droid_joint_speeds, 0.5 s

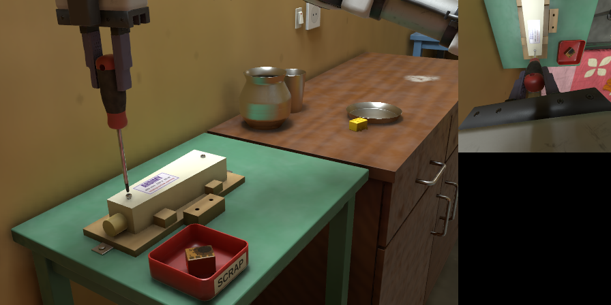R joints 1 108 -80 64 -78 106 -34, 748 333 1018, 0 0 -100, -98 -18 0, 31. Torso joints 537. Base. Camera 243 770 1179, 54 -75 -39, -82 -57 -3

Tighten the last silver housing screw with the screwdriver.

[0.03, -0.02, 0.04, 0.06, -0.01, 0.01, -2.12, 0.81, -0.002, 0.000, 0.000, 0.000]
